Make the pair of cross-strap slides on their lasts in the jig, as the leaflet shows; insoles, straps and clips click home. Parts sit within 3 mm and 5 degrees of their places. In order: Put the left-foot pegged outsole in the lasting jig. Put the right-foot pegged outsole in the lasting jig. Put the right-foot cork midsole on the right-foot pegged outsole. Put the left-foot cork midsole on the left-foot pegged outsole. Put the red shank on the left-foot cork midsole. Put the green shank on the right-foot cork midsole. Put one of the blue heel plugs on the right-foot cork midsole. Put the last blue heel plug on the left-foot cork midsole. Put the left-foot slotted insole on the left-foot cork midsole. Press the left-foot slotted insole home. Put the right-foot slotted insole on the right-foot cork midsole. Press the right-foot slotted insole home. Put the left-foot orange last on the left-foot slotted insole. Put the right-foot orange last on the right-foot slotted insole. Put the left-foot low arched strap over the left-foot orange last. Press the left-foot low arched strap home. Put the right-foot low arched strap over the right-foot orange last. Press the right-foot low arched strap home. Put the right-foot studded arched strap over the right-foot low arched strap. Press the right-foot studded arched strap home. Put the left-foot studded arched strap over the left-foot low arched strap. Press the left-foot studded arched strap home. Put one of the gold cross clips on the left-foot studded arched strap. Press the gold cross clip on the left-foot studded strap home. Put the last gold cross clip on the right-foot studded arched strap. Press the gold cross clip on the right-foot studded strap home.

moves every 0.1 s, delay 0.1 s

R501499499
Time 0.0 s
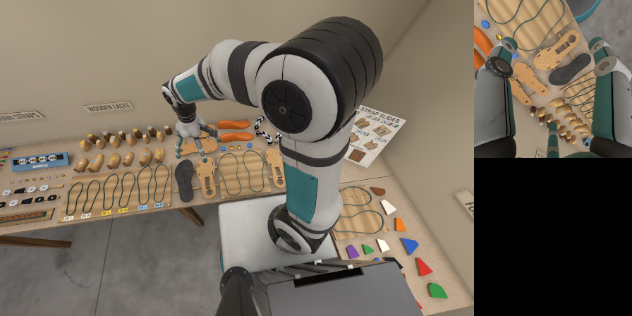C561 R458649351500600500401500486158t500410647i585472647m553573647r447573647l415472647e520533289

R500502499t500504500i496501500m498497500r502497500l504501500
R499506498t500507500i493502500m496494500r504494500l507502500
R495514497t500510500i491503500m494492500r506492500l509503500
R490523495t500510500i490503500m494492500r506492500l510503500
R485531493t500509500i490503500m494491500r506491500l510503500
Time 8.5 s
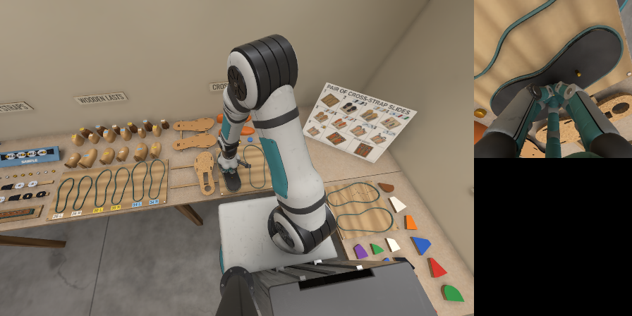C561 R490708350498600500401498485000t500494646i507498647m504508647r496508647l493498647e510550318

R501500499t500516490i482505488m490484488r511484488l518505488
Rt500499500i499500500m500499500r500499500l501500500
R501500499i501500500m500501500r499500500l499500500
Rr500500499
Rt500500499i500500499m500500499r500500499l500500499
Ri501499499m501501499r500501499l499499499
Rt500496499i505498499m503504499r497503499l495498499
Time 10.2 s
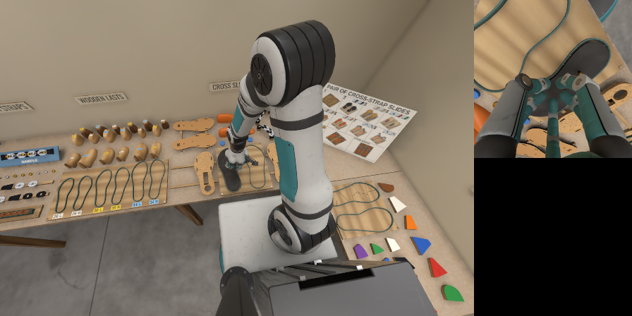C561 R502697351498600500400498507025t500480647i520494647m512516646r488517647l481494646e521542312

R561500508500539499500
R561499508500540499500
R561499508500541499500
R562500507499541499500
R562500508499541499500
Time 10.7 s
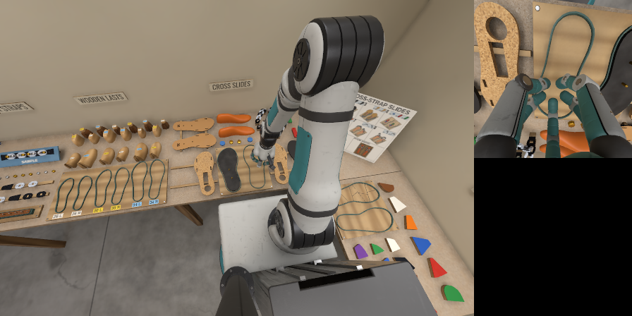C561 R534697356498600500429498571025t500480647i520494647m512516646r488517646l481494646e538541315

R562499509500541498500
R561500508500540498500
R561500508500539499500
R560502508500536499500
R552508506500530499500
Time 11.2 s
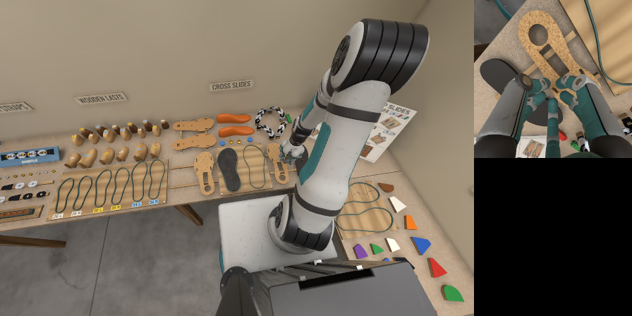C561 R567697360498600500498500600025t500480647i520494647m512516646r488517646l481494646e555543316

R543513505500523499500
R530513504500515499500
R517510502500509499500
R507505501500504499500
R502501500500501499500
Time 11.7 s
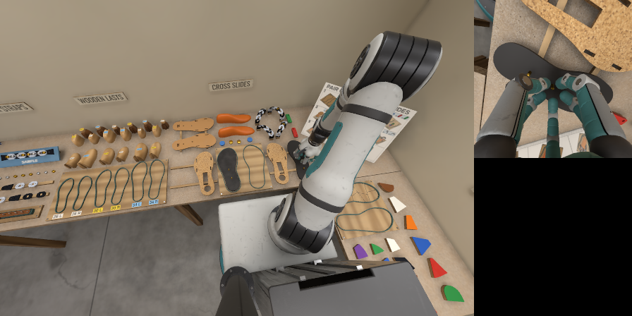C561 R587703363499600500536500593025t500480647i520494647m512516646r488517646l481494646e566550320

hold
hold
hold
hold
R499499499
R498500499
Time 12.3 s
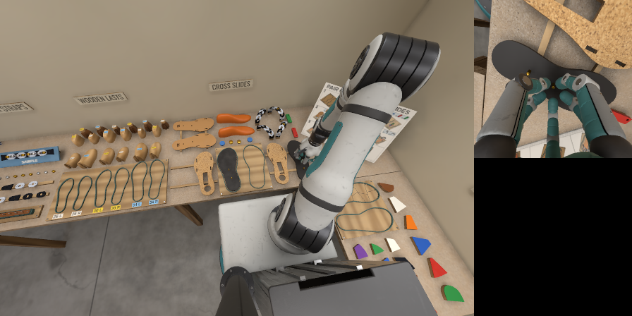C561 R588703363500600500537500593025t500480647i520494647m512516646r488517646l481494646e567550321

hold
hold
hold
R501501500t500504500i496501500m498498500r502497500l503501500
R501504502t500506500i495502500m498496500r503496500l504501500
R501508501i495502500m498496500l504501500
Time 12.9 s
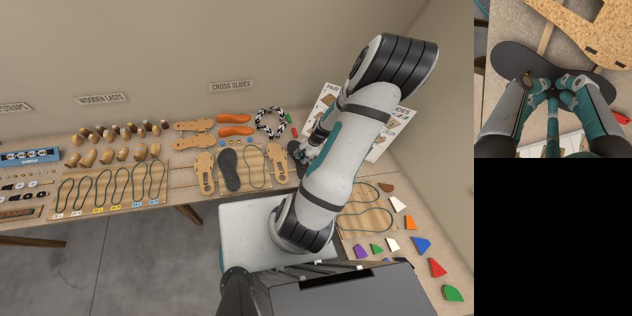C561 R588704363500600500537500593022t500482647i518494647m511516646r489516647l482494646e567551321

R500510500t500506500i494502500m497496500r503496500l505501500
R500509499t500506500i494502500m497496500r503496500l505501500
R500506500t500506500i494502500m497496500r503496500l505501500
R500503499t500506499i494502499m497496500r503496500l505502500
R501502499t500501499i493502500m497496500r503495500l505502500
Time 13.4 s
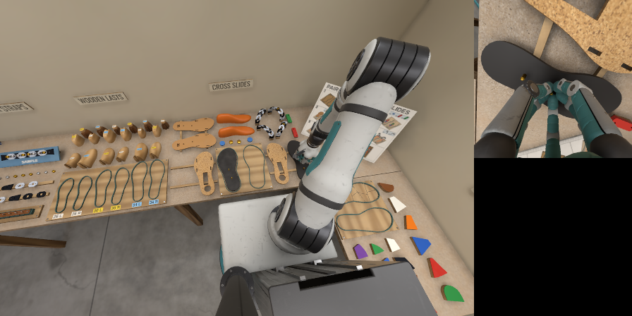C561 R588708364500600500537500593008t500489648i512497648m508510647r492510647l488496647e568554324

R501501499i492502501m496495499r504495499l501500499
R501500500m495493501r505493501
Rt500507497i487504495m493489497r508490497l510503495
Rt500517490i476508480m487481483r514482483l523508485
Rt500526483i465512467m480472468r521473468l534512474
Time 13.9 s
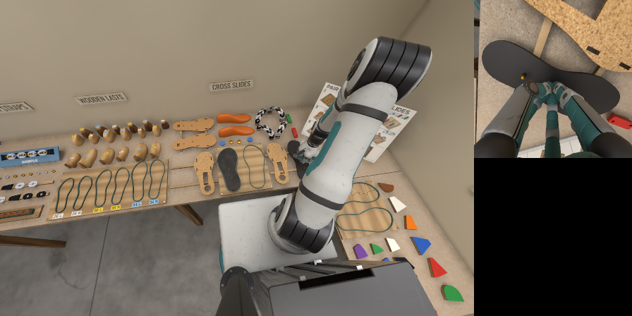C561 R588707364499600500537500593004t500489648i509497651m505508650r493506650l489496647e568553324

Rt500528480i463512462m479470464r523472464l535512469
R500500499t500523483i468510470m484475474r520473470l532510473
Rt500520486i472508476m487477479r518476475l529508477
R499496498t500519487i474507478m488479481r517477477l528507479
R498491498
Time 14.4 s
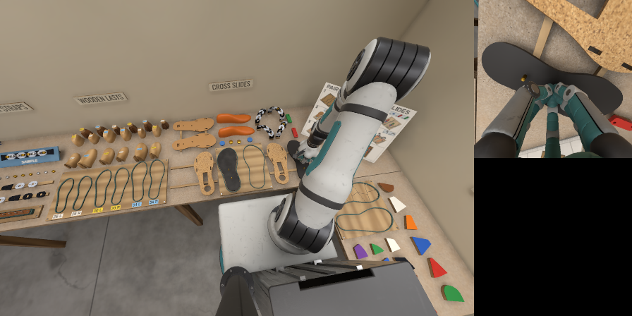C561 R588708364500600500537500593000t500492646i506499647m502507646r495507647l491498646e568554324

R493483498i473507478
R485476498
R474478495t500520486i471508476m486477479r516475476l529507477
R463486494t500522484i469508473m484475476r518472473l532508474
R453494493t500524482i466509469m483473472r520470469l535509470
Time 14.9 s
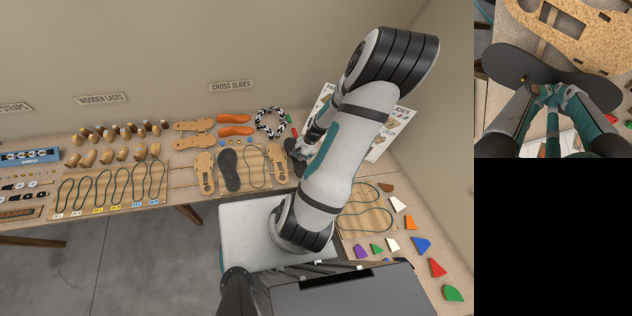C561 R579699362500600500537500593000t500492646i506499647m503507646r495507647l491498646e562547319

R447498492
R445499490t500524481
R444499490m483473473r519470469
R444499490500501500500
R445499491
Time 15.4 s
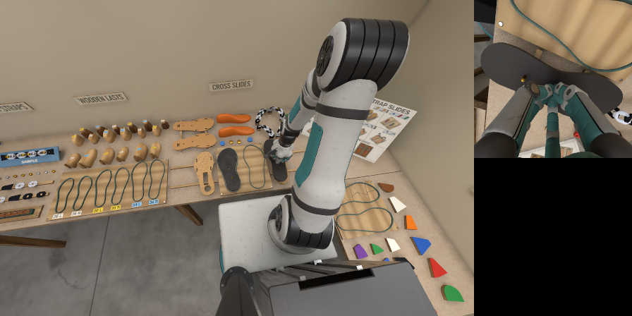C561 R550698358501600500538500593000t500493646i506499647m503506646r495506647l491498646e547543317

R450503492
R459510493
R470514495
R481512497
R490507498
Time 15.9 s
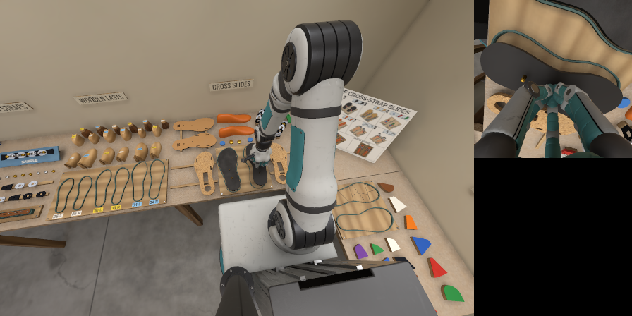C561 R527703355501600500538500592000t500493645i506499647m503506646r495506647l491498646e533544320

Rt500525481i467508470m484474474l535510469
hold
R501499499
hold
R501500499501501500500
